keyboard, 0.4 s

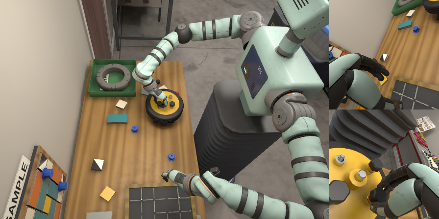R 53 892 641, 0 100 1, 86 0 -52, 22, tips 12 23 104, 20 58 105, 5 56 105. L 109 795 219, 1 100 0, 86 -1 -51, 47, tips 13 -9 105, 20 -69 106, 6 -69 105. Base. Camera 1898, 7 83 56, 100 -9 0

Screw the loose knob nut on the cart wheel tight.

R> a1 f1 w2 e48 x15 thumb 0 2 0 index 1 -1 0 middle 0 -1 0
